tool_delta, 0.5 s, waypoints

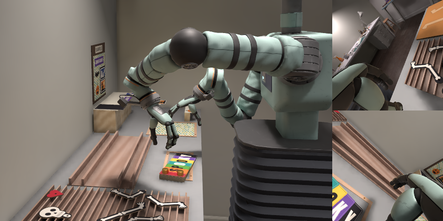R 76 377 1301, -2 100 0, -97 -2 25, 81, tips 13 -18 99, 18 97 99, 4 98 101. L -5 358 1014, 1 100 1, -84 0 54, 35, tips 13 -16 105, 20 -63 106, 5 -63 105. Base. Camera 505, 1 25 97, 100 -2 0

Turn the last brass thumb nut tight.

done
